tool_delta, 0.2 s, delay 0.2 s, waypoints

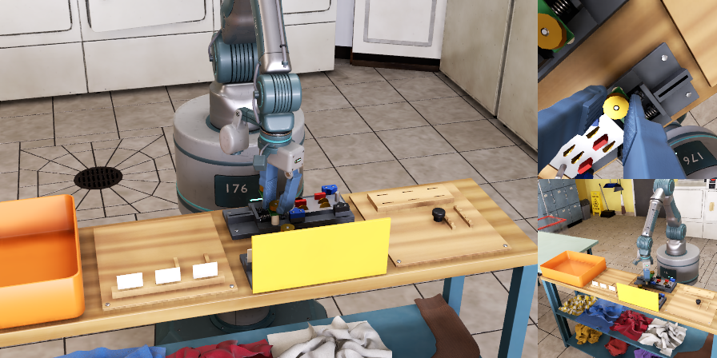R 6 858 1451, -5 100 4, -75 -7 66, 25. Base. Camera 1725, 0 48 87, 100 0 0

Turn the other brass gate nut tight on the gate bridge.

R494498500500496556475 B500501500
